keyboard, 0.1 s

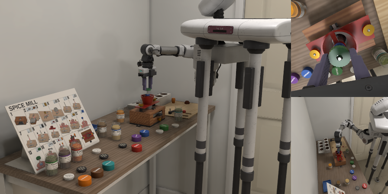R 10 411 1975, -1 100 0, 67 0 74, 38. Base. Camera 620, 0 23 97, 100 0 0

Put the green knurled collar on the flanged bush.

> x10
